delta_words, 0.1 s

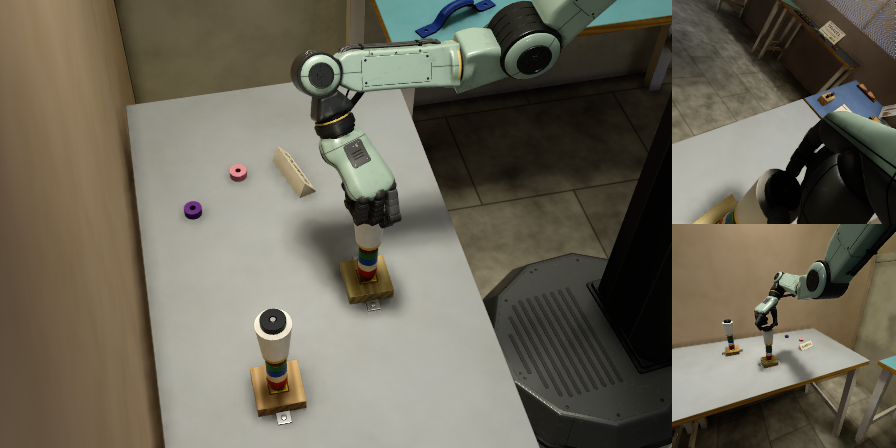R 64 1223 1044, 1 100 0, 57 0 -82, 21, tips 22 27 128, 23 83 130, 8 53 88, -14 48 78. Camera 2228, 1 77 64, 100 -1 0

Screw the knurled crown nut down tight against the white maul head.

R up 1 away 1 cw 12 close 16t500505498i501494498m500500496r500500496
